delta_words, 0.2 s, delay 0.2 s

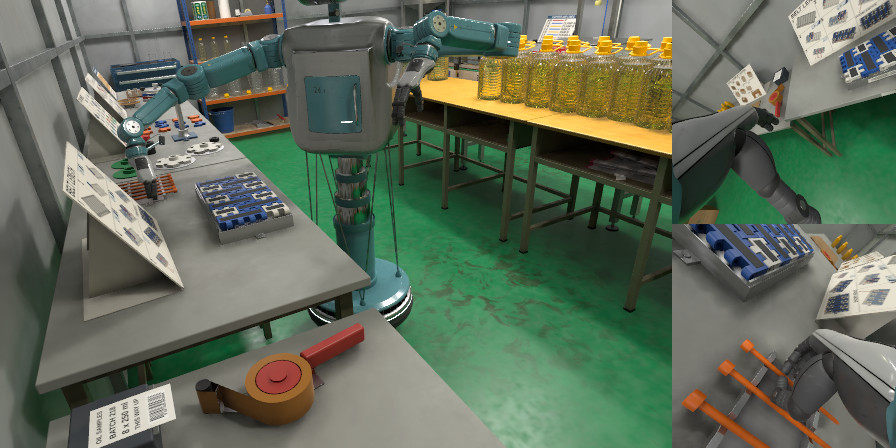R -622 510 1342, -7 98 16, 41 18 -89, 0, tips 17 36 106, 19 54 107, 6 43 69. L 164 266 1142, 0 100 0, 51 0 86, 96, tips 15 26 116, 21 -120 116, 4 -119 117. Base. Camera 1365, -3 43 90, 100 8 0

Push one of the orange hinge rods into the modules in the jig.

R up 11t500502499i501498499m500501499 L right 9 up 4 away 4 tipaway 0t500500500i500500500m500500500
